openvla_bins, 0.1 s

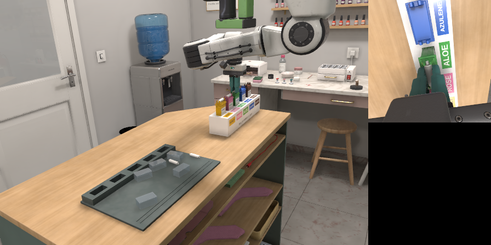R 236 -153 1439, 7 93 35, 85 13 -52, 10. Base. Camera 531, -6 -94 -35

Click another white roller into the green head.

128 127 127 128 128 128 1 128 128 128
